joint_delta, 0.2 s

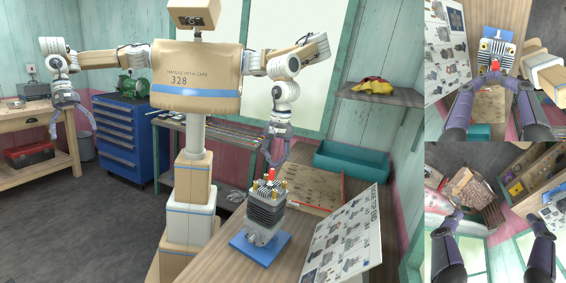R joints 62 71 -46 108 -83 3 15, 405 -372 1212, 30 33 -89, -35 91 22, 120, tips 0 -68 146, 0 68 147. L joints 111 37 -123 91 -70 16 -149, 426 332 1172, 0 1 -100, -36 -93 -1, 0, tips 0 5 145, 0 -6 146. Torso joints 746. Base. Camera 1174 189 1519, -93 -8 -36, -11 99 6

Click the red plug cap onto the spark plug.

Rt500500500i500500500 L498500500499502499500500t500495497i500508496 B500500500
